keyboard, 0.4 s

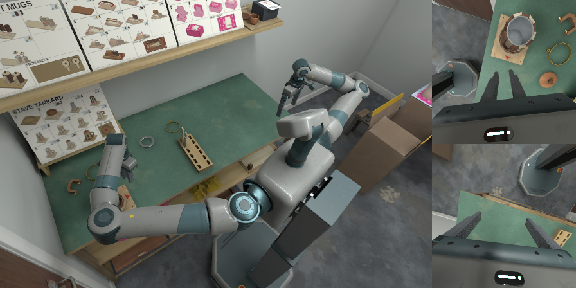R 444 931 1013, 0 100 0, -72 0 -69, 128. L -361 1044 609, -4 100 -4, -86 -1 51, 29. Base. Camera 1226, 4 78 62, 100 -6 0

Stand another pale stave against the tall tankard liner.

L> d11 f1 w9 k1
